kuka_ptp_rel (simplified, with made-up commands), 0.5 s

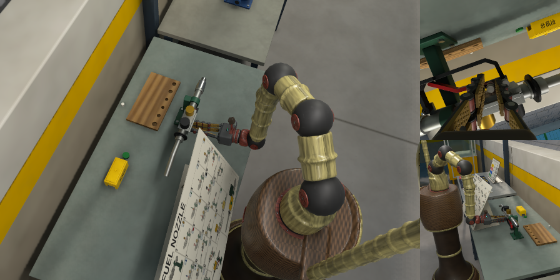R joints 62 57 46 85 120 86 10, 489 -344 131, 99 -2 -14, 6 95 29, 19. Torso joints 425. Base. Camera 366 435 1556, 2 -46 -89, -97 -23 9

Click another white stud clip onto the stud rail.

PTP_REL {A1 -1.07, A2 5.51, A3 0.78, A4 -4.85, A5 2.50, A6 8.93, A7 -0.93}
GRIP(19.4)
